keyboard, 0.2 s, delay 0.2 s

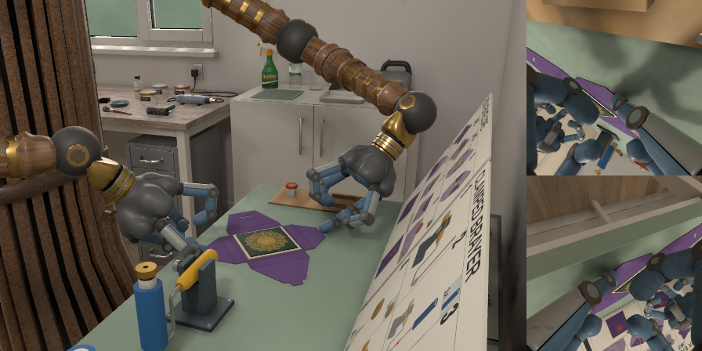R -126 454 862, 64 73 22, 69 -68 24, 18, tips 0 -4 181, 34 0 133, 0 34 132, -34 0 132. L 113 454 946, -65 73 -23, 69 69 24, 20, tips 0 5 182, 34 0 132, 0 -34 132, -34 0 132. Base. Camera 475, -1 35 94, 100 2 0

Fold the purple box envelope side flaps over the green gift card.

R> r1 x4 thumb 0 2 -1 L> a1 r2 x5 thumb 0 -1 -1
